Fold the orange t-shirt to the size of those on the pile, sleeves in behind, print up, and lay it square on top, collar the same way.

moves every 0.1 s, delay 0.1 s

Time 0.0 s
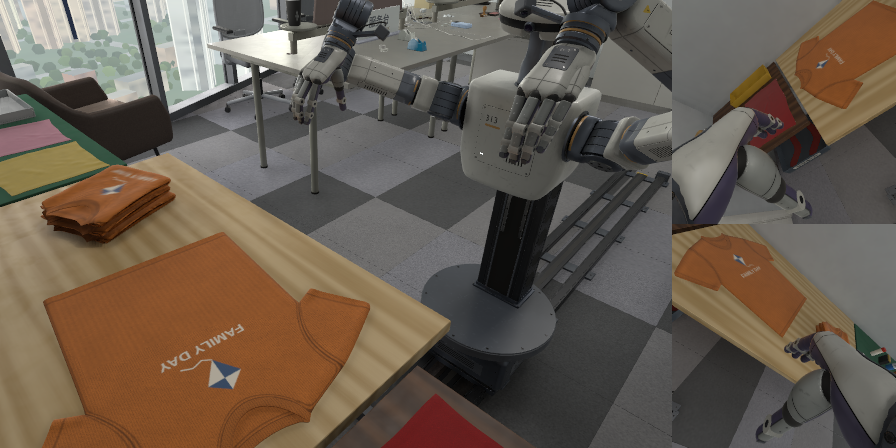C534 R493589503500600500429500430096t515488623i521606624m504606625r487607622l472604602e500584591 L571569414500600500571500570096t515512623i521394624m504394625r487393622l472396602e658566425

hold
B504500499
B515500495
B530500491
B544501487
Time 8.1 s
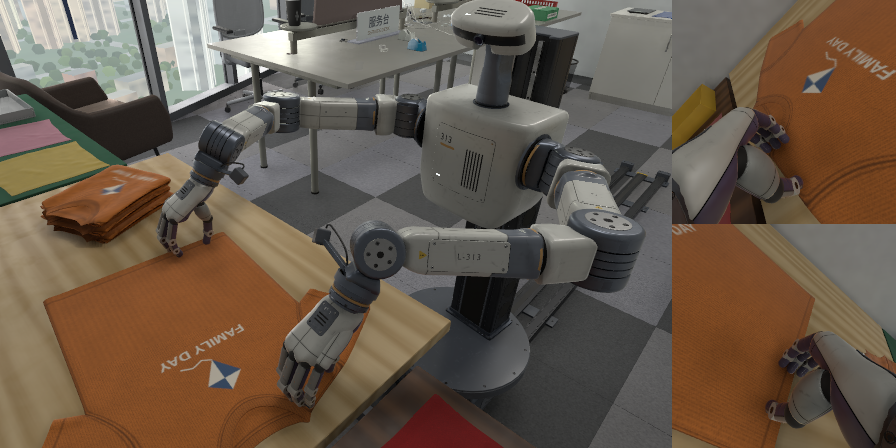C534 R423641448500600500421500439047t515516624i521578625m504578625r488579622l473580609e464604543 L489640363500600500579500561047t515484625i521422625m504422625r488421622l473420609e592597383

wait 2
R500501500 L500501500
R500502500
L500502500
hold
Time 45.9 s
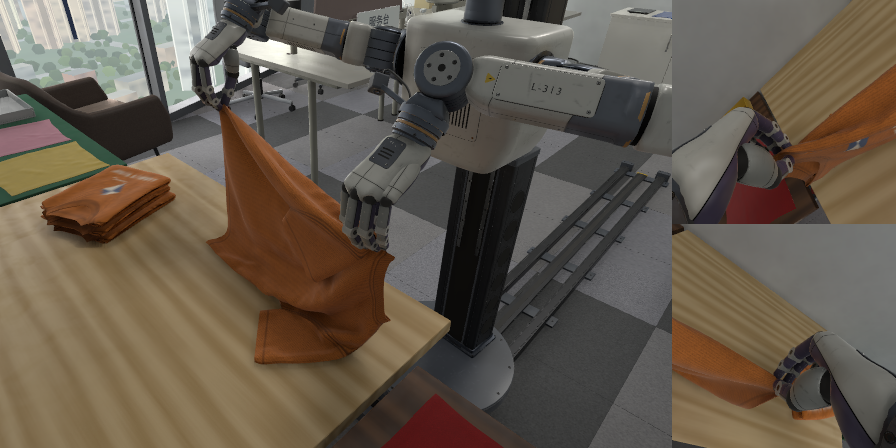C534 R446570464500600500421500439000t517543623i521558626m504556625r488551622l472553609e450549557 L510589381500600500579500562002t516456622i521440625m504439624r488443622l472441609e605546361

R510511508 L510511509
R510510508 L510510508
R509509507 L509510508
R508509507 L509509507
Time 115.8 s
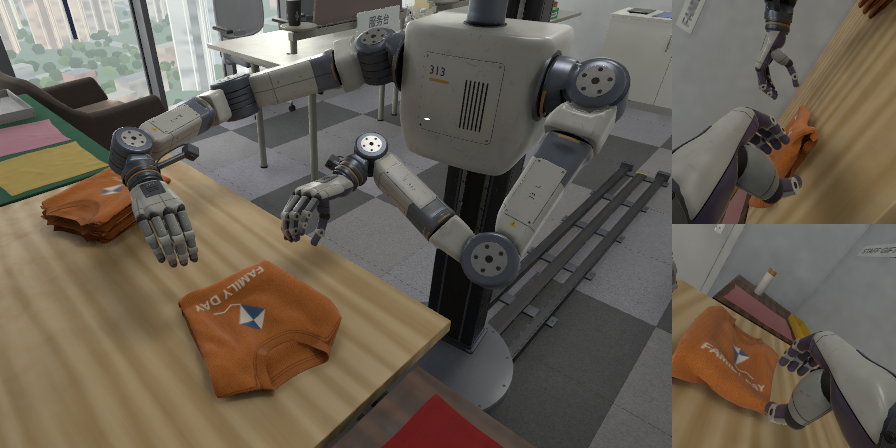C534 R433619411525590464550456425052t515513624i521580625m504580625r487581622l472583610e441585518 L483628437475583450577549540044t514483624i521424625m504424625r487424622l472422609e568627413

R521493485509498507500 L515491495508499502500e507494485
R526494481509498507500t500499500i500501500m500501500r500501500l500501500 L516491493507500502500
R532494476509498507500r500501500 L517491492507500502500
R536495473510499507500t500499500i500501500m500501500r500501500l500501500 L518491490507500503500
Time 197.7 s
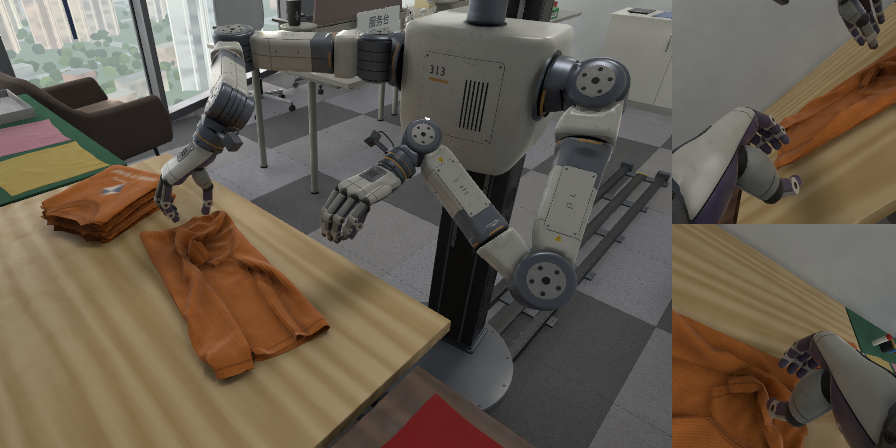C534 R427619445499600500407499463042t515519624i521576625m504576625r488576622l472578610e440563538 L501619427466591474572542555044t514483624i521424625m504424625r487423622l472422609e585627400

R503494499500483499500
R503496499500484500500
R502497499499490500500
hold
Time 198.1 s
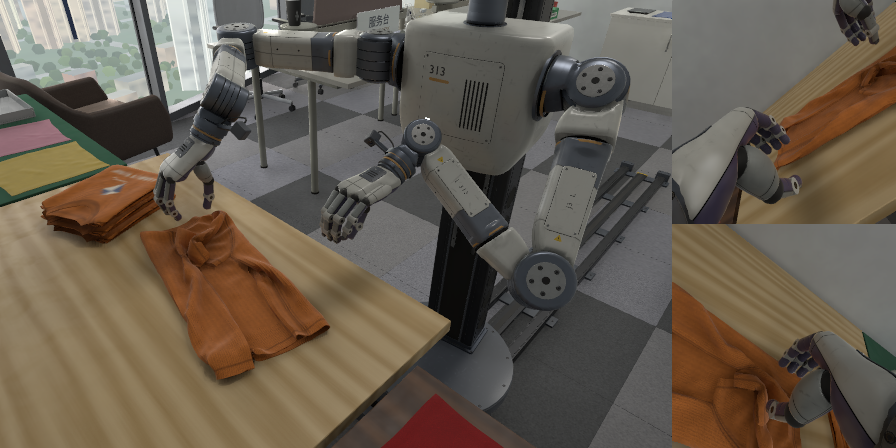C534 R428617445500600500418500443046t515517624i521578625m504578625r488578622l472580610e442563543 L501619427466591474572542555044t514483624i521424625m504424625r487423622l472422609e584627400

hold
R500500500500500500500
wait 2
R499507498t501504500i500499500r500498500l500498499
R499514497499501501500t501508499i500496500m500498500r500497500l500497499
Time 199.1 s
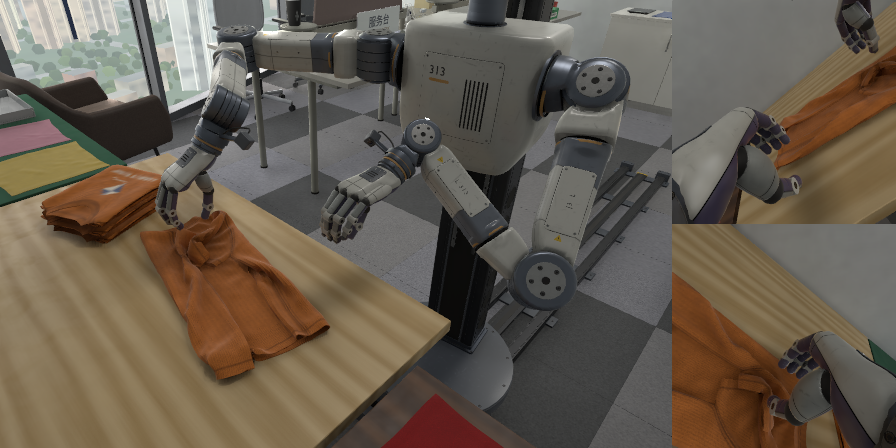C534 R428621444498600499421498438040t515522624i521576625m504577625r488575622l472577609e442565543 L501619427466591474572542555044t514483624i521424625m504424625r487423622l472422609e584627400

R500516498498501502500t500499501i500497500m500496500r500498500
R500516499499501502500t500500501i500496500l500498500
R500517499m500495500r500499500
R500517499499500501500t500504499i500498500m500501500
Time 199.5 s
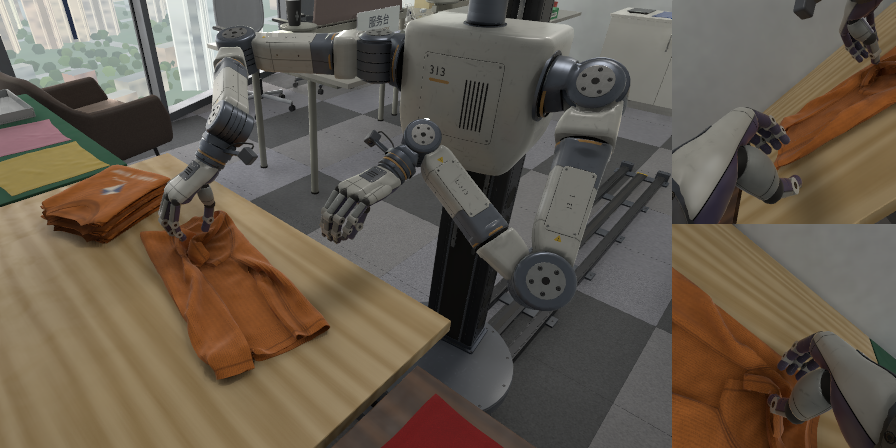C534 R428629442495600496421494439034t515523624i521572625m504573625r488572622l472574609e441566541 L501619427466591474572542555044t514483624i521424625m504424625r487423622l472422609e584627400

R500518499t500501500i500499500m500498500
R500517499t500501500i500499500m500500501r500499500l500499500
R500514499t500499500m500498500
R500509500
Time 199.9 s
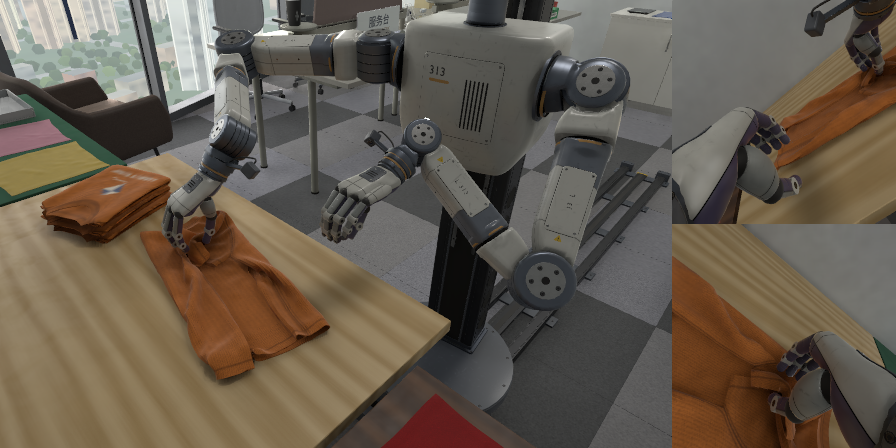C534 R428635442495600495421493439031t515524624i521570626m504571625r488571622l472573609e441568540 L501619427466591474572542555044t514483624i521424625m504424625r487423622l472422609e584627400

R500505500
Rm500499500
hold
Ri500499500m500500501r500497500l500497500
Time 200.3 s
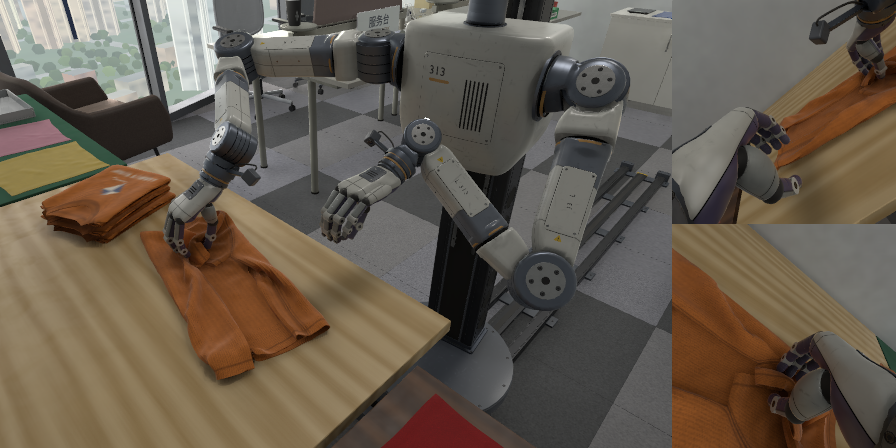C534 R428638442494600495421493439031t515524624i521570626m504570625r488570622l472572609e441569539 L501619427466591474572542555044t514483624i521424625m504424625r487423622l472422609e584627400

Rt500505499i500497499m500499499r500494500l500494500
Rt500502500i500498500m500498500r500498500l500498500
Rt500505499i500497499m500498499r500496500l500496500
Rt501510498i500494499m500497500
Rt501514496i500492498m500496499r500496500l500496500
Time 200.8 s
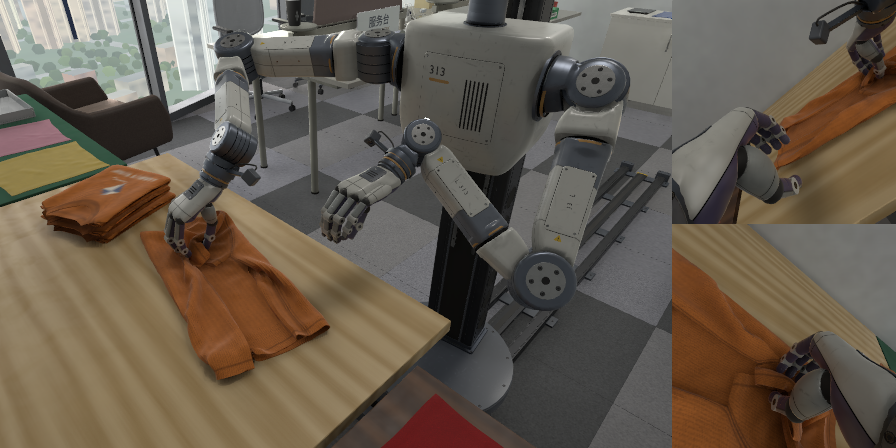C534 R428638442494600495421493439026t515527624i521567625m504569625r488566622l472568609e441569539 L501619427466591474572542555044t514483624i521424625m504424625r487423622l472422609e584627400

Rt501512497m500496499
Rt501508498i500495499m500496499r500497500l500497500
hold
Rt500504499i500496499m500497499r500497500l500497500
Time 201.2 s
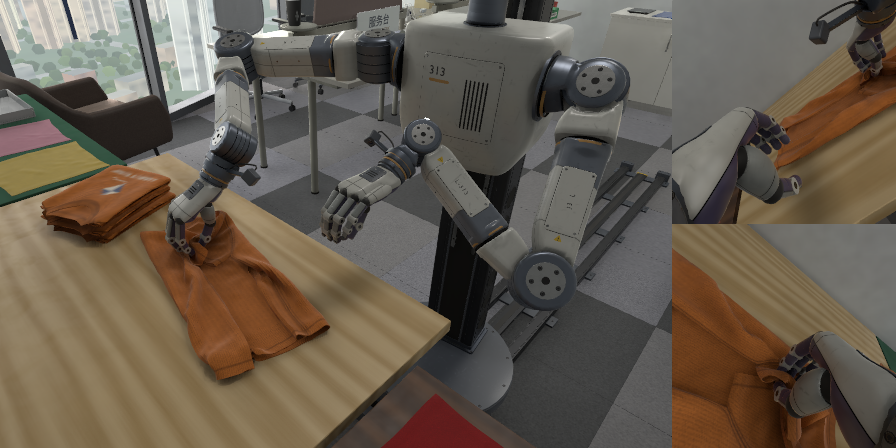C534 R428638442494600495421493439007t516540621i521560623m504564624r488562622l472564609e441569539 L501619427466591474572542555044t514483624i521424625m504424625r487423622l472422609e584627400

Rt500504499i500496499m500497500
Rt500505499r500498500l500498500
Ri500496499m500498500r500498500l500498500
Rt500506498i499495499m500497499r500498500l500498500
Ri499494499
Rm500497500r500499500l500499500
Rt500506498i500494498r500499500l500499500
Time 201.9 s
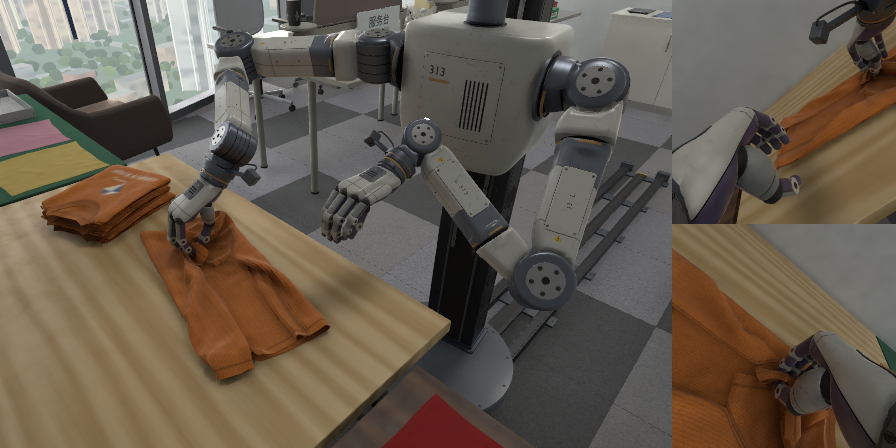C534 R428638442494600495421493439003t516541621i520558624m504560624r488557622l472559609e441569539 L501619427466591474572542555044t514483624i521424625m504424625r487423622l472422609e584627400

Rt501507498i500493498m500497500r500498500l500498500
hold
Rt501508497i500493498m500497499r500498500
Rt500509497i500492498m500497499l500499500
hold
Rr500499500l500499500
Rt501510497i499492497m500496499l500498500
Rr500499500
Ri499491497r500499500
R500499501r500498500
R502495502t501511496m501496498l500499500
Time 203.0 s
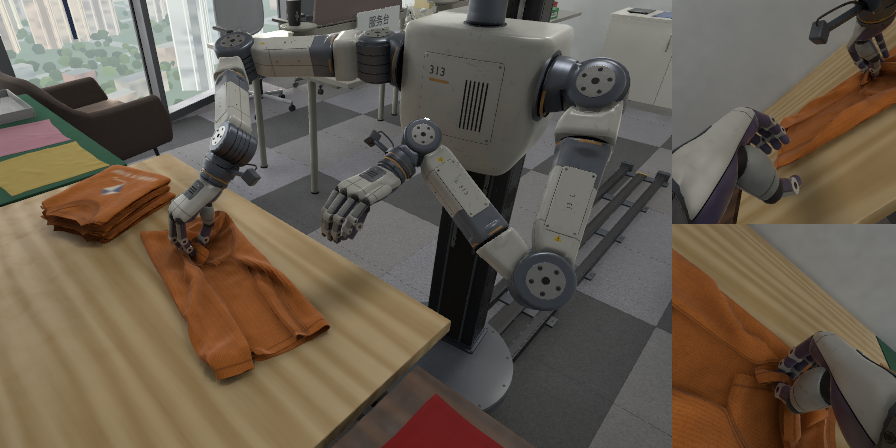C534 R428638442494600495421493439001t516541622i521558625m504558625r488554622l472555609e441569539 L501619427466591474572542555044t514483624i521424625m504424625r487423622l472422609e584627400

R504491503
R506490503
R506491503
R506493503
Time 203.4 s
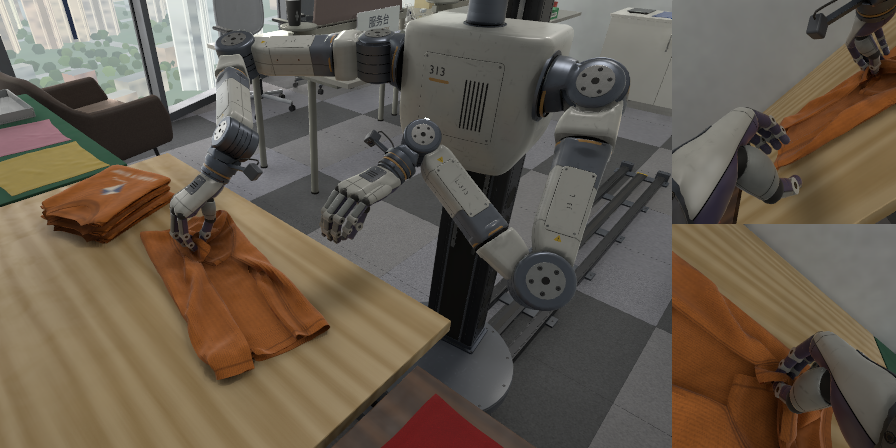C534 R429635443494600495421493439001t516542622i521558625m505558625r488552622l472554609e441568541 L501619427466591474572542555044t514483624i521424625m504424625r487423622l472422609e584627400

R506495504
R506498504501500499500
R507500504502500498500
R507501503502500498500
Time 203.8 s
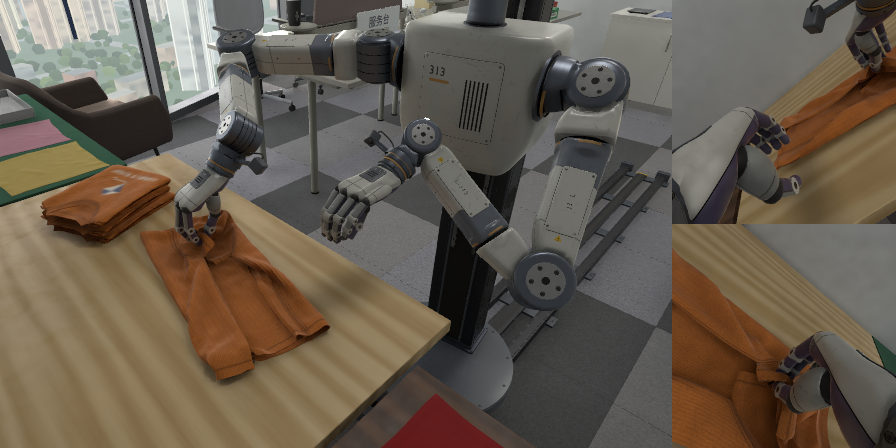C534 R431633444495600496421493439001t516541623i521558625m505558625r488552622l472554609e442567542 L501619427466591474572542555044t514483624i521424625m504424625r487423622l472422609e584627400

R507502504502500498500
R507503504502500498500
R508505505502500498500
R509507504501500498500
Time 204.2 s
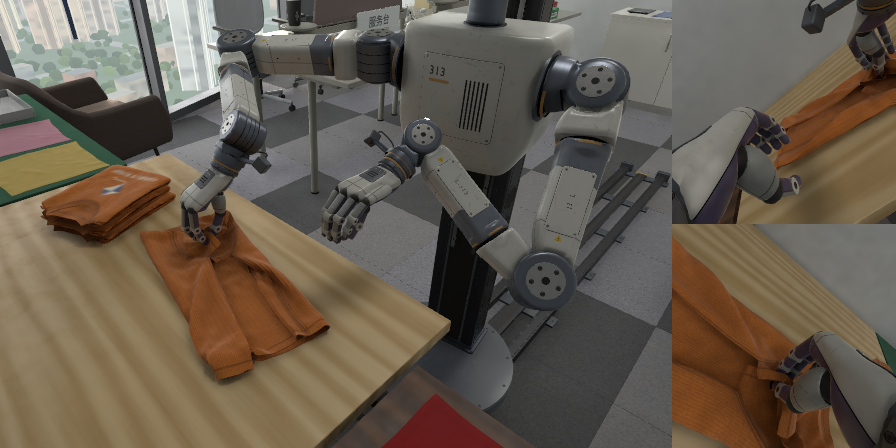C534 R434634446497600498421497439001t516541623i521558625m505558625r488552622l472554609e442567542 L501619427466591474572542555044t514483624i521424625m504424625r487423622l472422609e584627400

R509508504501500498500
R505506503
hold
Ri500490497
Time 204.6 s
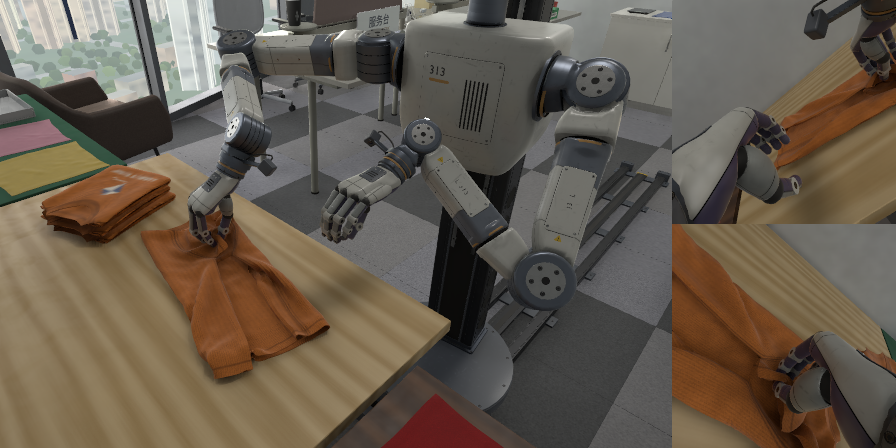C534 R437636447500600500421500439001t516541623i521558625m505558625r488552622l472554609e442568543 L501619427466591474572542555044t514483624i521424625m504424625r487423622l472422609e584627400

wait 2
Rm500495499
hold
R501501500t500508497i499492497m500496499r500501500l500501500
R502502501t499500500i499498499m500500499r500505500l500505500
R503503502t499494502i499502500m500503500r500508500l500507500
R502502502t499491502i500505500m500505500r500509500l500508500
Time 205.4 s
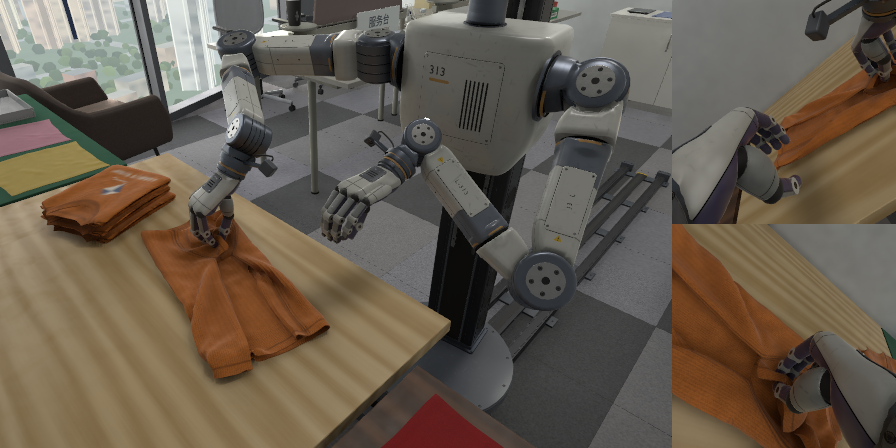C534 R438637447500600500421500439002t516540623i521557625m504557625r488554622l472556609e442568543 L501619427466591474572542555044t514483624i521424625m504424625r487423622l472422609e584627400

R502501502t499490501i500506500m499506500r500507500l500507500
Rt499494500m500504500
R501501501t500495500i500505500m500504500r500505500l500505500
Ri500503500
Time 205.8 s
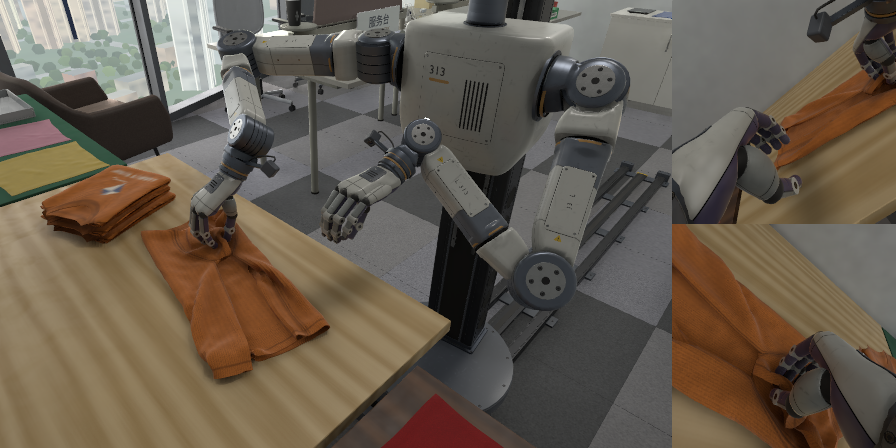C534 R438637448500600500421500439018t515531625i521563625m504563625r488563622l472565609e442568543 L501619427466591474572542555044t514483624i521424625m504424625r487423622l472422609e584627400

hold
R501499500t500497500i500502500m500503500r500502500l500503500
R501495499500497500500t500498500
R501489499500495500500t500497500i500503500m500503500r500503500l500503500
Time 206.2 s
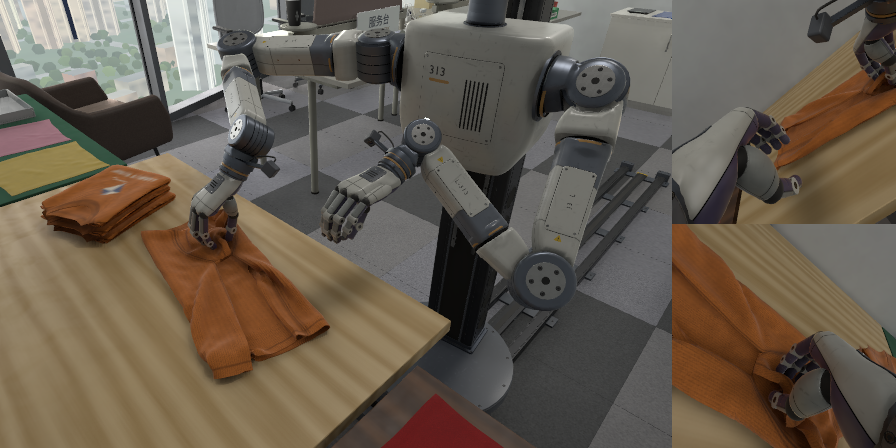C534 R439638448500600500421500439023t515528625i521566625m504566625r488567622l472568609e442569543 L501619427466591474572542555044t514483624i521424625m504424625r487423622l472422609e584627400

R500482498500493500500m500502500l500502500
R501476497500492500500t500496500i500503500m500503500r500504500l500503500
R501475496500492500500t500497500
R502476495500492500500t500497500i500503500m500503500r500503500l500503500
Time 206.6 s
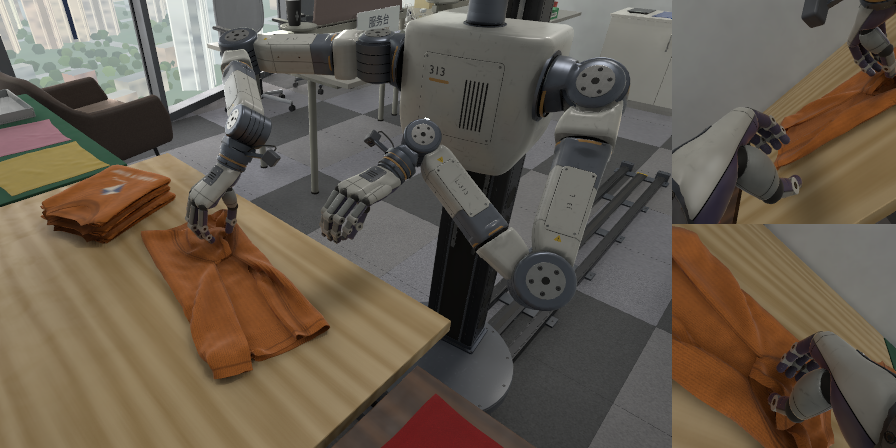C534 R439631447500600500426500433030t515525625i521569625m504569625r488570622l472572609e443567545 L501619427466591474572542555044t514483624i521424625m504424625r487423622l472422609e584627400

R503481492500491500500e499491499
R504484487501489501500t500498500i500502500m500502500r500502500l500503500
R504487480501487501500
R505488474501487501500t500497500i500502500m500502500r500502500l500502500
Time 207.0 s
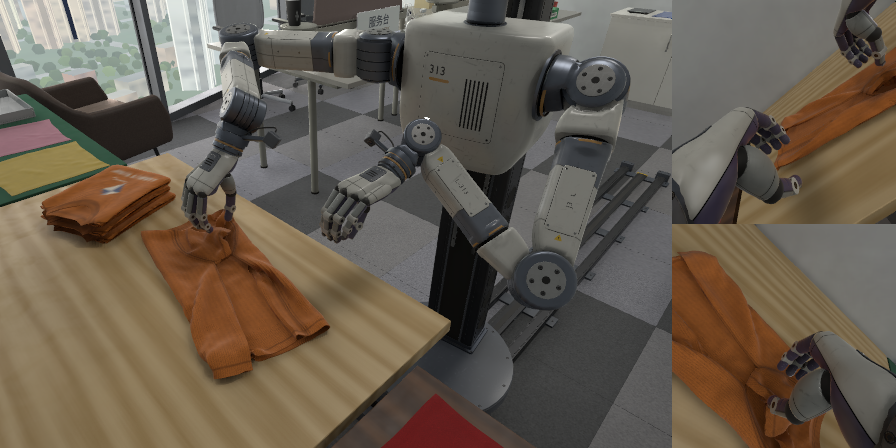C534 R440624445500600500433500425035t515522625i521572625m504572625r488573622l472574609e442564545 L501619427466591474572542555044t514483624i521424625m504424625r487423622l472422609e585626400

R506489468500487501500
R508489463500487501500t500497500i500503500m500503500r500502500l500502500
R509490459500487501500i500502500m500502500
R509491457501487501500t500498500i500502500m500502500r500502500l500502500
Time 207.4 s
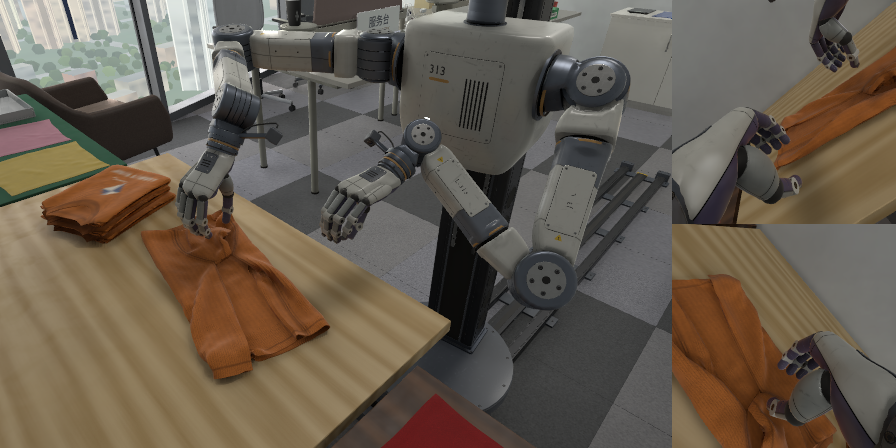C534 R442619433498600501450500414040t515519625i521574625m504574625r488575622l472577609e440563535 L501619427466591474572542555044t514483624i521424625m504424625r487423622l472422609e585626400

R509493457501487501500
R509494457500487501500t501498500i500502500m500502500r500502500l500502500e499494460
R509496459500488501500
R509497462500488502500
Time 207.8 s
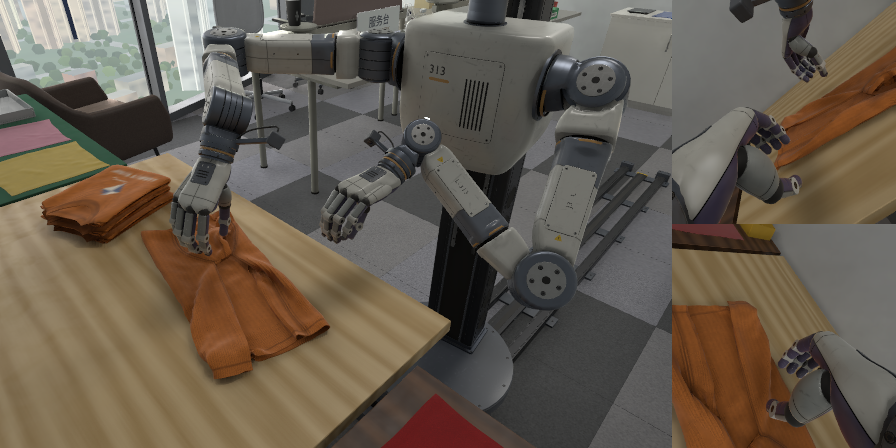C534 R445616418497600502464500407044t514517625i521576625m504576625r488577622l472579609e438561520 L501619427466591474572542555044t514483624i521424625m504424625r487423622l472422609e585626400

R509498466500488502500t500499500
R509499469499487501500
R508501470499488501500
R508502471500488501500
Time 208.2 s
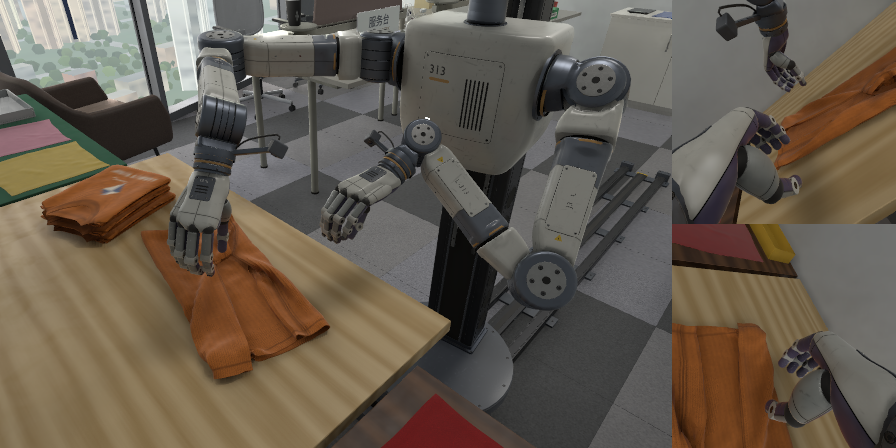C534 R448615402494600501482500402047t515516625i521577625m504578625r488578622l472580609e439560507 L501619427466591474572542555044t514483624i521424625m504424625r487423622l472422609e585626400

R508503471500488501500
R508504471500488501500
R509505472499488501500
R509505472499488501500e508504474
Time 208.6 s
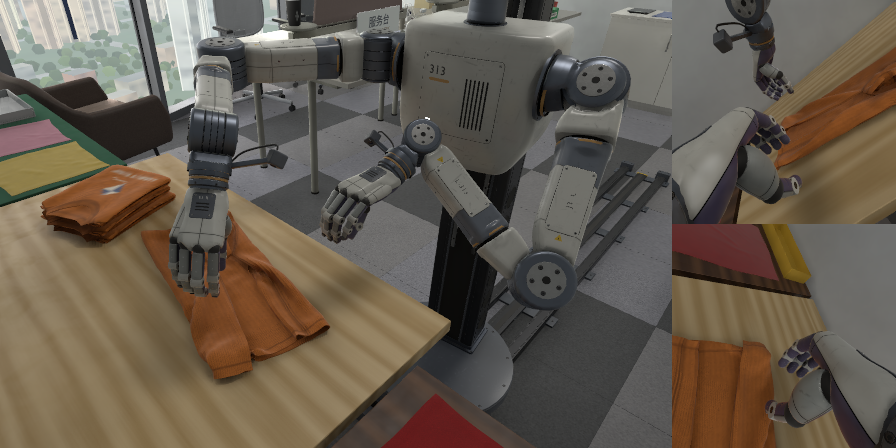C534 R451616392493600500496500400047t515516625i521577625m504578625r488578622l472580609e441562496 L501619427466591474572542555044t514483624i521424625m504424625r487423622l472422609e585626400

R508507473500488501500e510503473
R508508474500488501500
R509509474500488500500
R508510476499489500500
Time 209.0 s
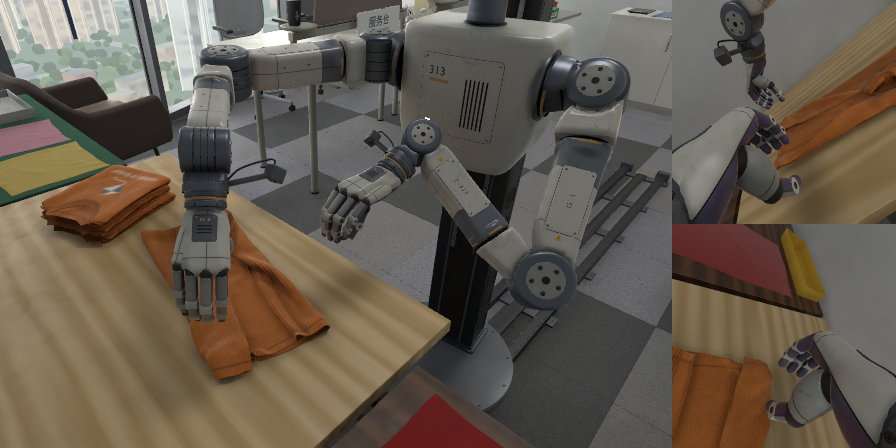C534 R455619380492600499515500401047t515516625i521577625m504578625r488578622l472580609e445564485 L501619427466591474572542555044t514483624i521424625m504424625r487423622l472422609e584627400

R506507483499493501500
R502503493500497501500
R500500499
hold
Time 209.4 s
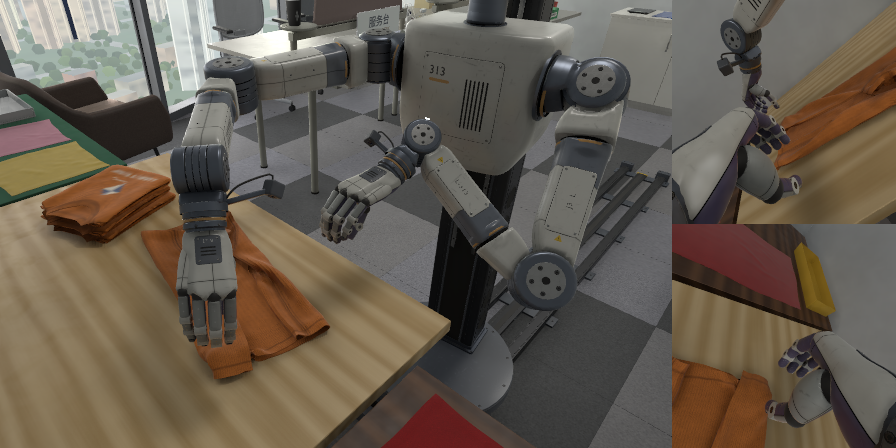C534 R457621373491600498525500403047t515516625i521577625m504578625r488578622l472580609e448567478 L501619427466591474572542555044t514483624i521424625m504424625r487423622l472422609e584627400

hold
R501500499
R503500497500499500500 B500500497
R506500494 B500500494
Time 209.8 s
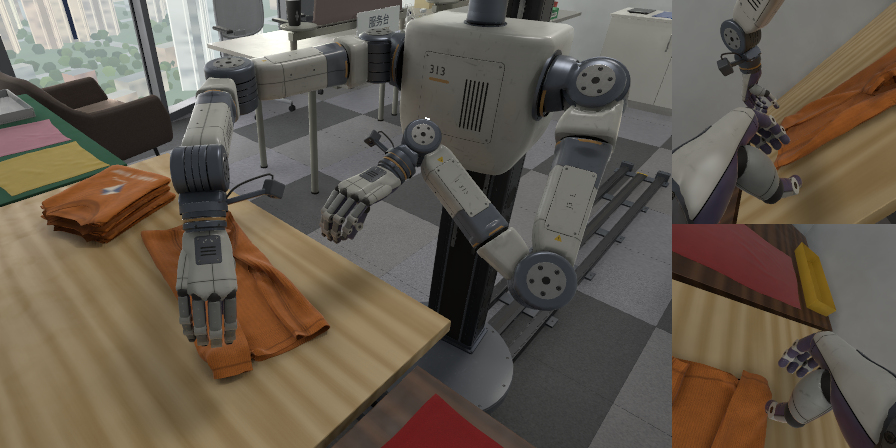C534 R457621373491600498525500403047t515516625i521577625m504578625r488578622l472580609e448567478 L501619427466591474572542555044t514483624i521424625m504424625r487423622l472422609e585627400

R509500492500498500500 B500500490
R512500489500497500500 B500500487
R515500487500496500500 B500500484
R518500484500496500500 B500500482
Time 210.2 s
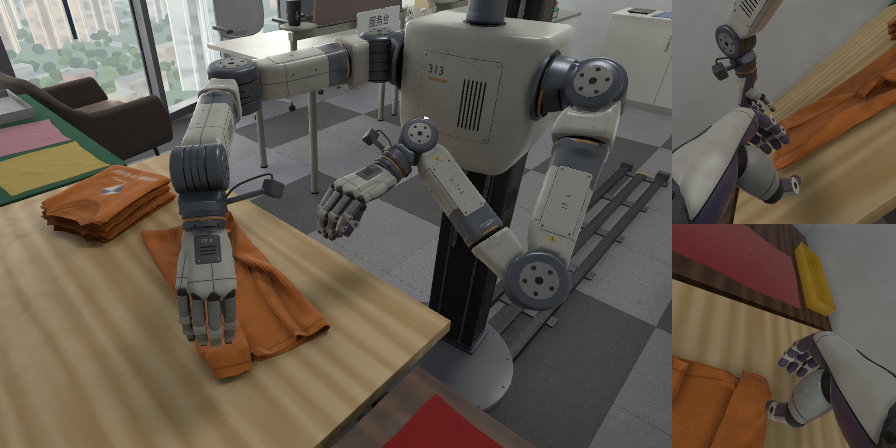C534 R457621373491600498525500403047t515516625i521577625m504578625r488578622l472580609e450568478 L499619429466591475573542553044t514483624i521424625m504424625r487423622l472422609e582627400

R519500482500496500500 B500500480
R520500481500496500500 B500500478
R521500481499495500500e513500479 B500500477
R522500480499495500500e514499479 B500500477
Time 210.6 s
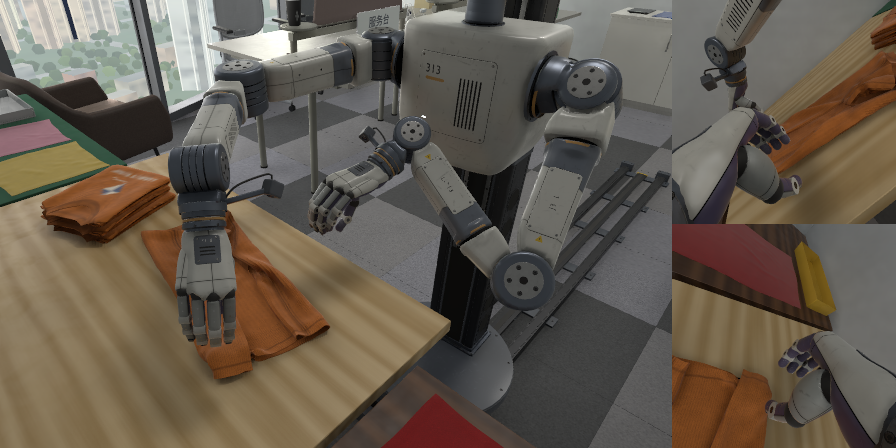C534 R456621373491600498525501403047t515516625i521577625m504578625r488578622l472580609e453569478 L495619434464591477577542548044t514483624i521424625m504424625r487423622l472422609e576627400

R522499480500495500500e515499479 B500500478
R522500481500495500500e514501481 B500500478
R520500482500496500500 B500500479
R517500484500496500500 B500500481
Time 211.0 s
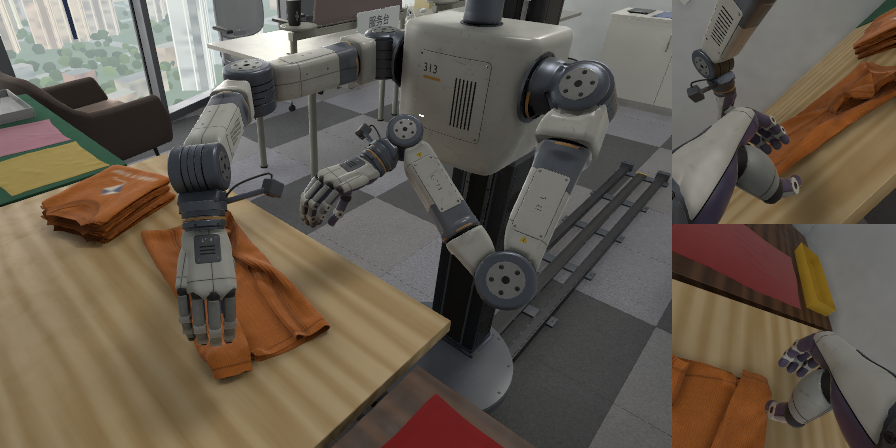C534 R456621373492600498525500403047t515516625i521577625m504578625r488578622l472580609e457568478 L491619440463591480580542543044t514483624i521424625m504424625r487423622l472422609e570627400

R515499486500497500500 B500500484
R513500488500497500500 B500500487
R510500491500498500500 B500500491
R506501494 B500500494
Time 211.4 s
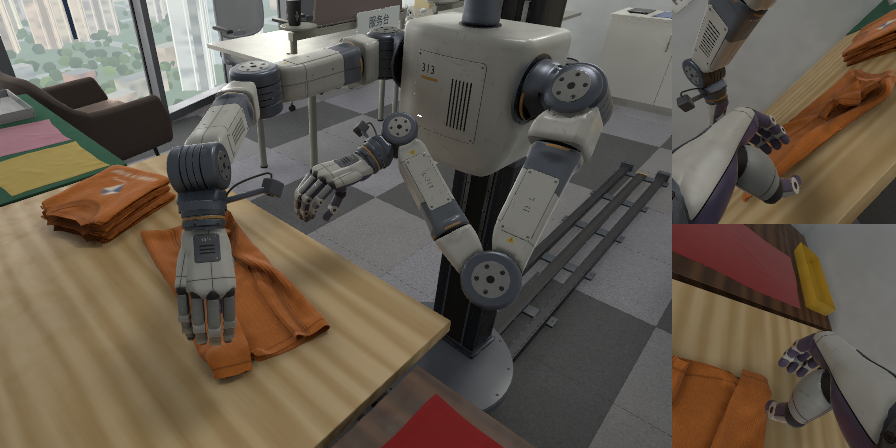C534 R456621373492600498525500403047t515516625i521577625m504578625r488578622l472580609e460569478 L488619444462591481581542540044t514483624i521424625m504424625r487423622l472422609e564627400

R503500497500499500500
R501500499
hold
hold
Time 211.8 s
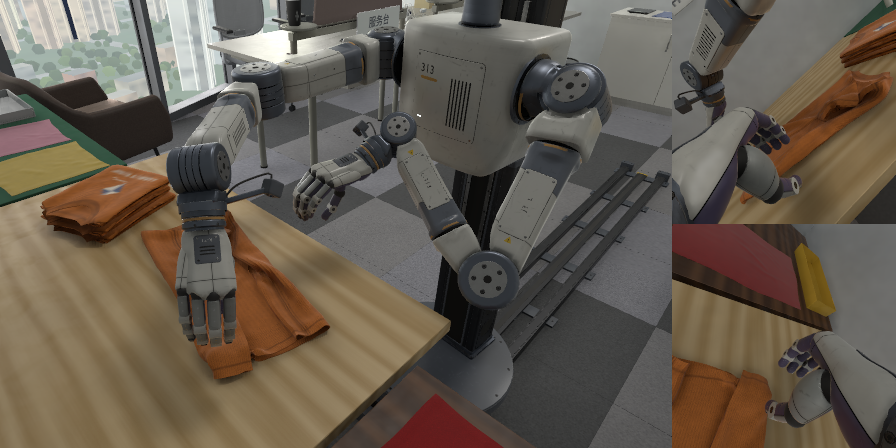C534 R457621373492600498525500403047t515516625i521577625m504578625r488578622l472580609e461569478 L488619445462591482582542539044t514483624i521424625m504424625r487423622l472422609e563627401

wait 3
L499502498498501498500
L498505495495503495500
L496508491491505492500
L495510487488507489500e499493491
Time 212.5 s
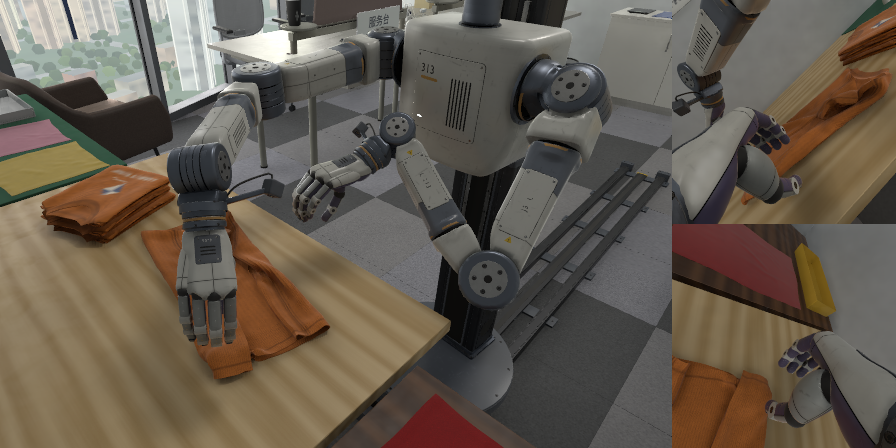C534 R457621373492600498525500403047t515516625i521577625m504578625r488578622l472580609e461570478 L487620444464591480583541537044t514483624i521424625m504424625r487423622l472422609e563627400

L495512483486509486500e499491489
L495514479484511484500e499489486
L494514474482513481500e499485483
L494515470481515478500e499483482
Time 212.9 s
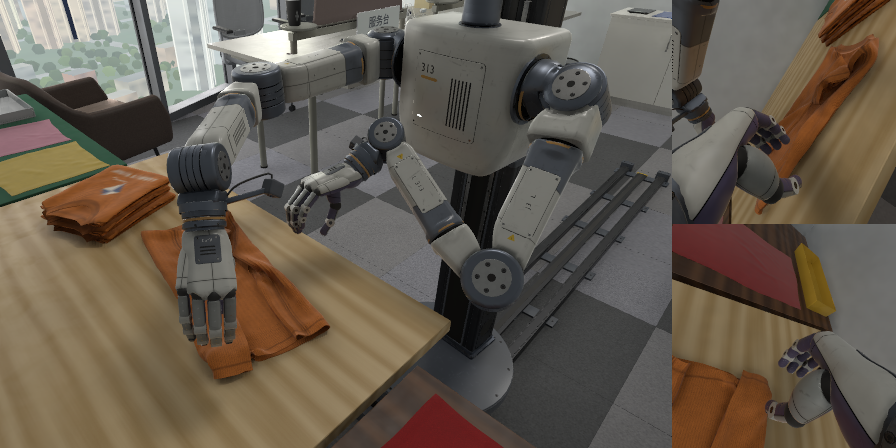C534 R457621373492600498525500403047t515516625i521577625m504578625r488578622l472580609e461570478 L486624437477591466593531520044t514483624i521424625m504424625r487423622l472422609e562623396

L495514465480517476500e499480480
L496514461481519474500e500479478
L497513457483520472500e502476477
L499512454486522470500e504473476
